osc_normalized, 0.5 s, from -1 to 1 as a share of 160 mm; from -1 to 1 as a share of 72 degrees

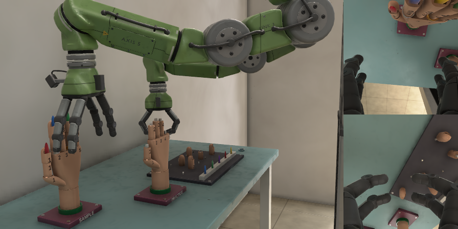R 488 -98 905, -4 7 -100, -92 -40 1, 36, tips 18 -27 131, 18 25 131, -18 25 131, -18 -25 130. L 437 381 1011, 0 0 -100, 0 -100 0, 126, tips 18 74 147, 18 -74 147, -18 -74 147, -18 74 147. Base. Camera -38 1029 1185, 39 -91 -16, -92 -39 -3

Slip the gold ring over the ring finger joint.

[0.221, -0.617, -0.276, -0.032, -0.012, 0.089, 0.48, 0.000, 0.025, -0.010, 0.000, 0.009, 0.001, 0.000, 0.009, 0.002, 0.000, -0.009, 0.003, 0.000, 0.000, 0.000, 0.000, 0.000, 0.000, -1.00, 0.000, 0.000, 0.000, 0.000, 0.000, 0.000, 0.000, 0.000, 0.000, 0.000, 0.000, 0.000, 0.000, 0.000, 0.000]
